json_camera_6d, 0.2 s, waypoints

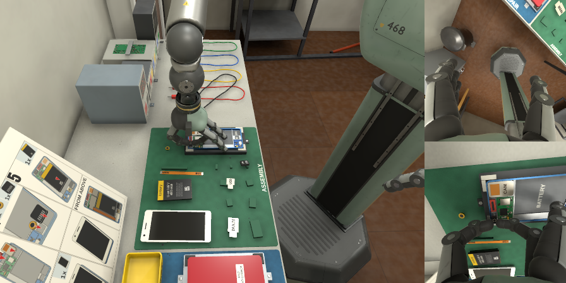R -60 8 776, -2 64 77, 100 -1 4, 3, tips 0 -12 129, 23 95 135, 0 9 131, -23 95 135. L 331 117 399, -3 64 76, -57 -64 52, 126, tips 0 76 145, 23 -74 147, 0 -74 147, -23 -74 147. Base. Camera 625, 3 -65 -76
{"right": {"position": [-0.060, 0.008, 0.776], "rotation": [-0.035, -0.768, 0.639, 0.999, -0.013, 0.040], "gripper": 0.003, "thumb": [0.000, -0.012, 0.129], "index": [0.023, 0.095, 0.135], "middle": [0.000, 0.009, 0.131], "ring": [-0.023, 0.095, 0.135]}, "left": {"position": [0.331, 0.117, 0.399], "rotation": [-0.824, 0.417, -0.383, -0.566, -0.641, 0.519], "gripper": 0.126, "thumb": [0.000, 0.076, 0.145], "index": [0.023, -0.074, 0.147], "middle": [0.000, -0.074, 0.147], "ring": [-0.023, -0.074, 0.147]}, "base": [0.000, 0.000, 0.000]}

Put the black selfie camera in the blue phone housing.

{"right": {"position": [-0.060, 0.009, 0.777], "rotation": [-0.035, -0.768, 0.639, 0.999, -0.013, 0.039], "gripper": 0.000, "thumb": [0.000, -0.010, 0.128], "index": [0.023, 0.095, 0.135], "middle": [0.000, 0.006, 0.130], "ring": [-0.023, 0.095, 0.135]}, "left": {"position": [0.331, 0.117, 0.399], "rotation": [-0.824, 0.418, -0.382, -0.566, -0.640, 0.519], "gripper": 0.126, "thumb": [0.000, 0.076, 0.145], "index": [0.023, -0.074, 0.147], "middle": [0.000, -0.074, 0.147], "ring": [-0.023, -0.074, 0.147]}, "base": [0.000, 0.000, 0.000]}
